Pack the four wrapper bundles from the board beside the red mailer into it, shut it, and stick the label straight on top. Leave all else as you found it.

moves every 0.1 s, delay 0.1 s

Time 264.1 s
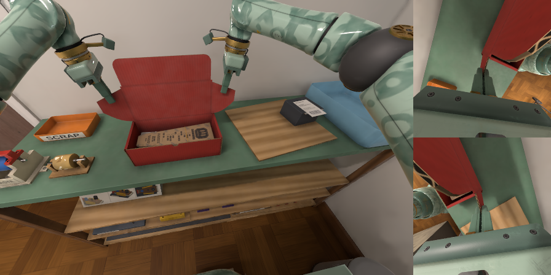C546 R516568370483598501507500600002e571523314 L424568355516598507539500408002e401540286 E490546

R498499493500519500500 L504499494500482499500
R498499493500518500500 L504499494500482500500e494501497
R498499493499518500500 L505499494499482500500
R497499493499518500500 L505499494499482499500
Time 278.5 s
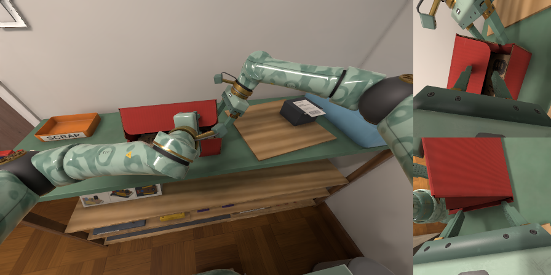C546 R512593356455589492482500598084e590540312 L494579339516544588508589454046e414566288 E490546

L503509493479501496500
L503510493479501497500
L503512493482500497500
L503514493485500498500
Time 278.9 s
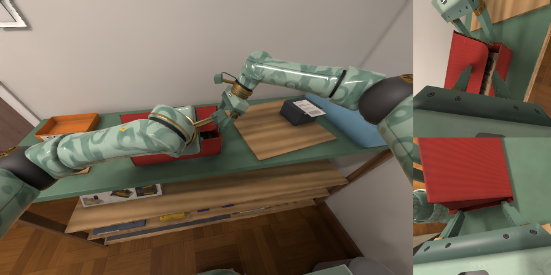C546 R513593356455589492482500598084e590540312 L495582335519568571513570429046e415564290 E490546

L503515494488501498500
L503515494491501498500
L502516494493501499500
L502517494494501499500
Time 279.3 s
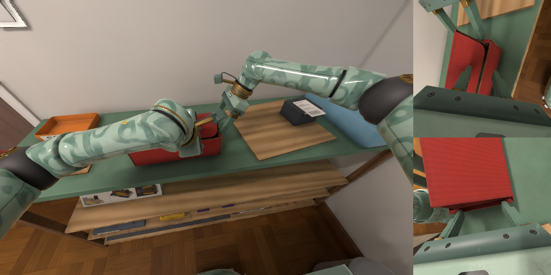C546 R513593356455589492482500598084e590540312 L495587332521577560515558420045e415564290 E490546

L502516495495501499500
L502512496496500500500
L502507496
L502504495
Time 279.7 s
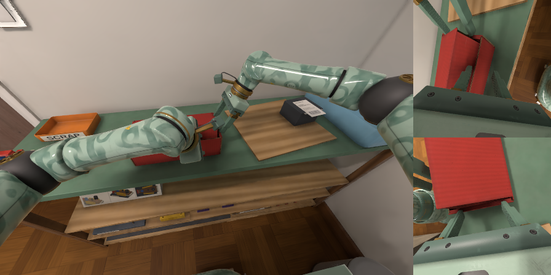C546 R512593356454589492482500598084e590540312 L496592329521580556515554417045e415566289 E490546

L502502493
L501500492
L501500494
hold
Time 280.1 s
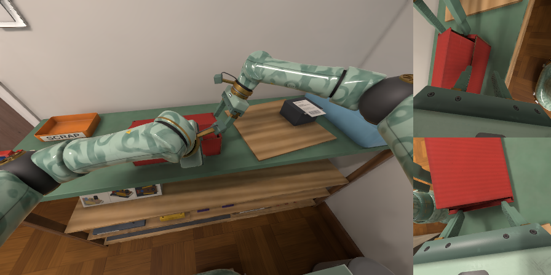C546 R512593356454589492482500598084e590540311 L496593326521581555515553417045e415567289 E490546

hold
hold
L500487500500500500460
L500474501500500500460
L500466502499499502460
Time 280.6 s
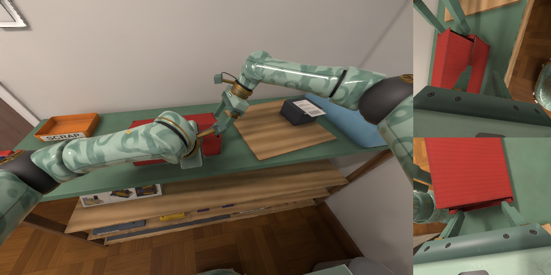C546 R512593356454589492482500598084e590540311 L496591326521581555515553417044e415565289 E490546

L499464504497498503486
L499464509495497505500
L498469514494496507500
L496480522495496506500
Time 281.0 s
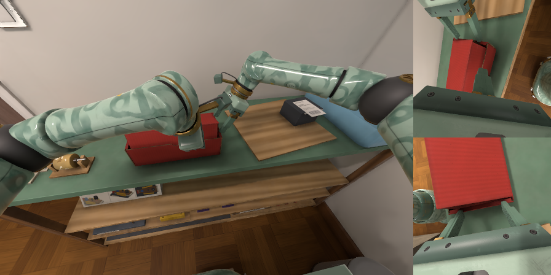C546 R512593356454589492482500598084e590540311 L496576328517583553515551415000e418550293 E490546

L495492528497498503500
R500507499 L494501532499499501500
L494507531
L495514523498500500500e506517501
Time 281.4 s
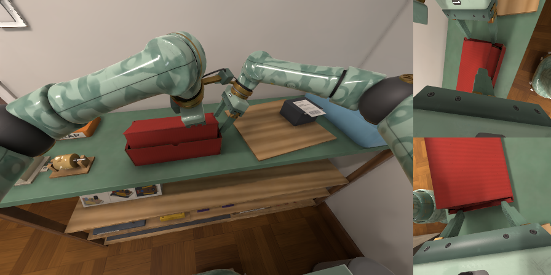C546 R512593356454589492482500598084e590540311 L494571339510587548515547413000e422545295 E490546

L497520513496500499500
L500524503493500498500
L501524495490500498500
L501524492487500498500
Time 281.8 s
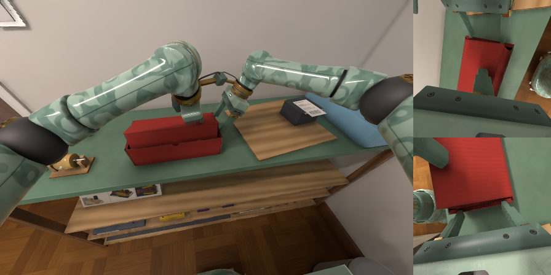C546 R512593356454589491482500598084e590540311 L493577345510589544516543411000e424551295 E490546

L501525494486500498500
L501522497488500498500
L500517498491500498500
L500514499495500499500
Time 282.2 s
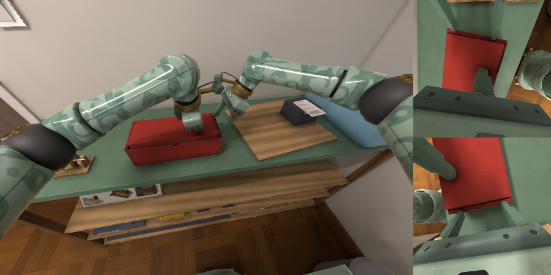C546 R512593356454589492482500598084e590540311 L494588342513596525517523404000e425554295 E490546

L500512499497500500500
L500509500
hold
hold
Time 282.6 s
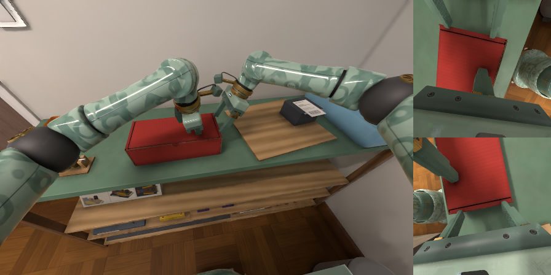C546 R512593356454589492482500598084e590540312 L494591342514597521517518403000e426556295 E490546

R502493498 L500495500
R504479498501501499460 L498482500
R505468499502505502460e511481494 L489470501499500499500
R506470499502510504460 L478468500
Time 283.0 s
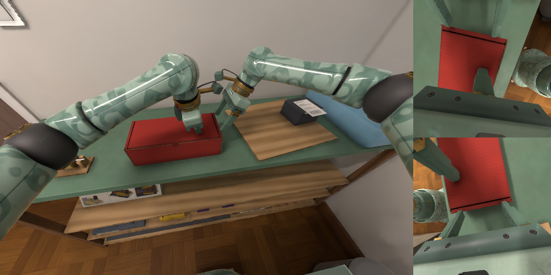C546 R513589355455589492482500598085e591538310 L493587342514597520517517403000e426553294 E490546

R507484504502517508468 L468477502498500500500
R508497509503523511500 L463487505497500500500
R512500511503528515500 L462492505496500500500
R515496512503530518500 L462492504497500500500e479499492
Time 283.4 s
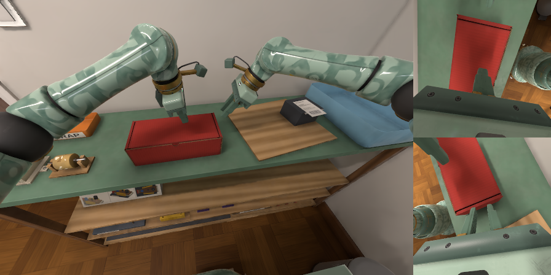C546 R516582357446584507506496600024e600535306 L481578343515597517517514402000e418547293 E490546

R518493512503530520500 L462492504497500499500e480500492
R522491513502529522500 L461493504497500499500e481498492
R527489512501528523500 L461493504497500500500
R532486511500527524500 L461492504497500500500
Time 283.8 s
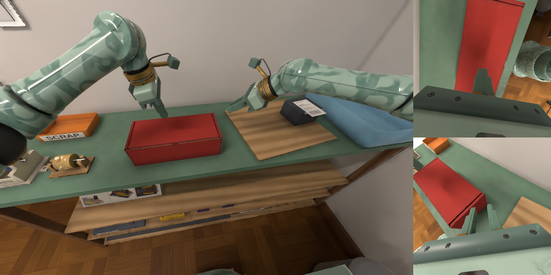C546 R524579363434565537549500587024e615539295 L465574345516598512517509402000e409546290 E490546

R538485509499526526500 L461492504497500500500
R543486508498525527500 L462492504497500500500
R550488506497523527500 L468493503497500500500
R555490503495522527500 L476495502498500500500
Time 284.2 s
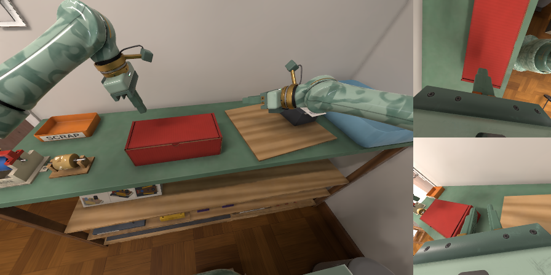C546 R539574367434541563575525561024e626543281 L448571347517598508517505402000e402543286 E490546

R561495501493521528500 L487497501
R561499499491519527500
R545502498492513519500 L500500500
R526502499495507510500
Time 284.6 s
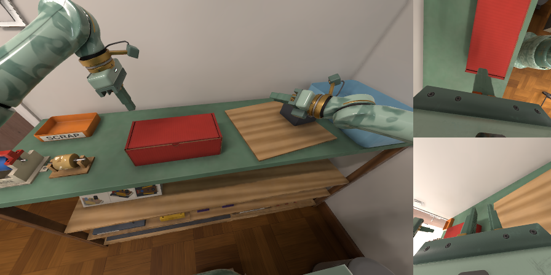C546 R564571367443524579573560534024e634546265 L442570348517598506517503401000e400542285 E490546

R516503501496504506500
R515503500496504505500
R515502499497504505500
R514503499497504505500
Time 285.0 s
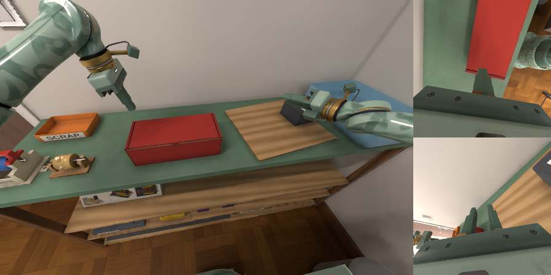C546 R573573367447523582567571523024e636545260 L442570348517598506517503401000e400542285 E490546

R514504499496504505500
R514504499496504506500
R516503499496504506500
R523505499494505508500e502495493
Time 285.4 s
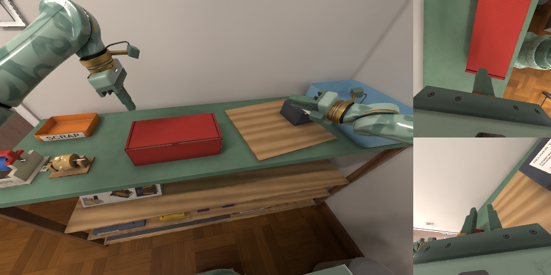C546 R579574367450524583562577515024e637544258 L442570348517598506517503401000e400542285 E490546

R530509500491507510500e501486495 Le499500500
R533512499488508512500e500483496 Le500500501
R540514500486511514500e500480496
R550516502483514518500
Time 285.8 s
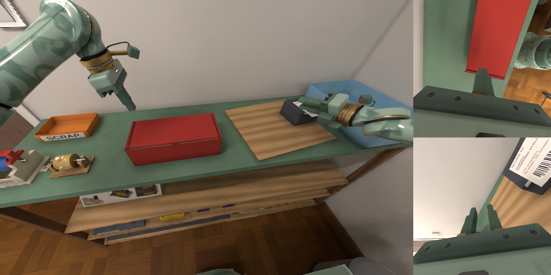C546 R590577367454527585553585502024e637540255 L442570348517598506517503401000e400542285 E490546

R555517503482517519500
R550516504484516517500
R542512504488514513500
R531509503492511509500
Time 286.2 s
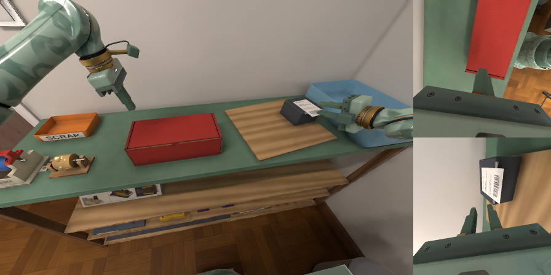C546 R609583368464536586530592474024e636530256 L442570348517598506517503401000e400542285 E490546

R520505502495508506500
R510502501497504503500
hold
hold
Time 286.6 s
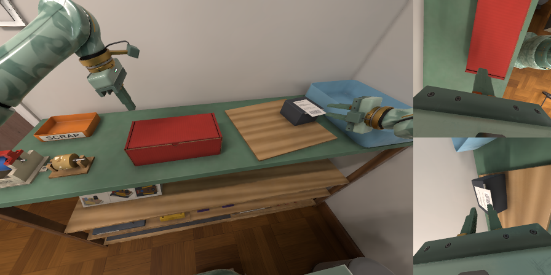C546 R620586369471542586513591461024e635527259 L442570348517598506517503401000e400542285 E490546

hold
R500503499505501501500
R499507499510501503500
R496510500514500505500
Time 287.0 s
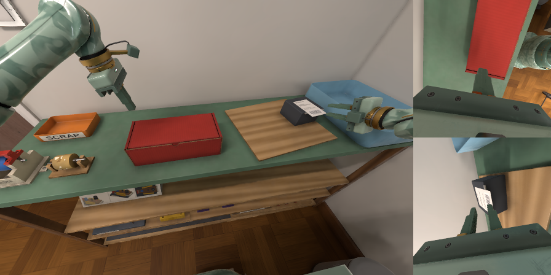C546 R621587369471540587512592462024e636530257 L442570348517598506517503401000e400542285 E490546

R496511501516500505500
R496511501517500505500
R498510501517501505500
R498509505514501504500
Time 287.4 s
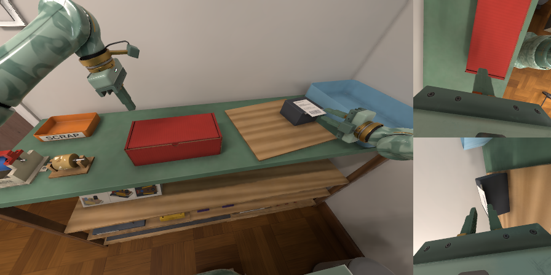C546 R619591369469517594505598483024e637543256 L442570348517598506517503401000e400542285 E490546

R497507511510501503500
R495503514506500502500
R495500514
R497499508501500500500
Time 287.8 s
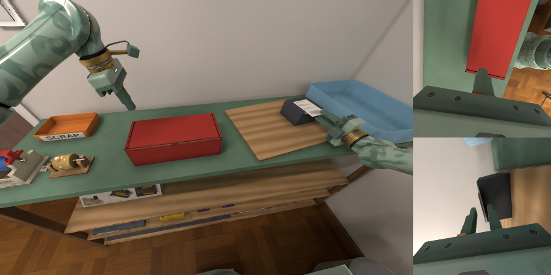C546 R618594373470501595500600499024e635554260 L442570348517598506517503401000e400542285 E490546

hold
hold
R500500500500500500476
R500500500
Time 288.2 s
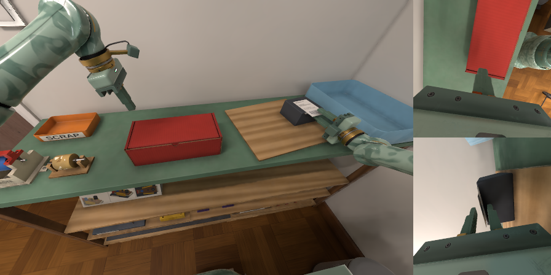C546 R617594375470500595500600500024e634557262 L442570348517598506517503401000e400542285 E490546

hold
hold
hold
hold
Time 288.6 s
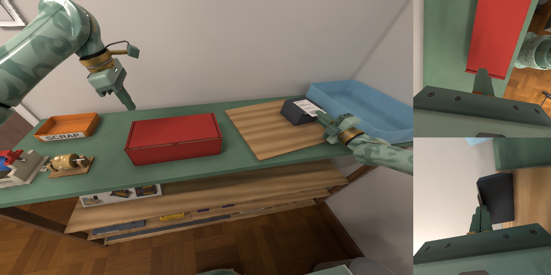C546 R617594376469500595500600500000e634557262 L442570348517598506517503401000e400542285 E490546

R500493500
R500486500
R500482501
R499482500
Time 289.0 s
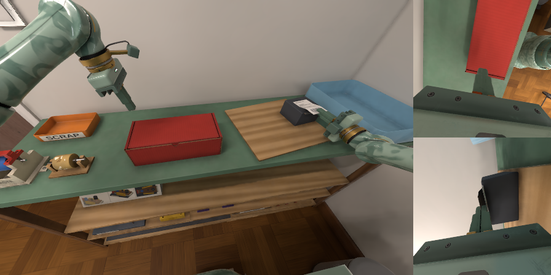C546 R617591376469500595500600500000e634555261 L442570348517598506517503401000e400542285 E490546

R498477501
R494473500
R477478495
R460487490499501499500
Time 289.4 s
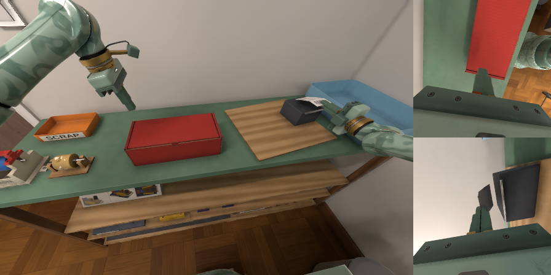C546 R615581376470500595500600500000e636550260 L442570348517598506517503401000e400542285 E490546

R450495487
R446500486499501500500
R446503486498501500500
R446503486498501500500
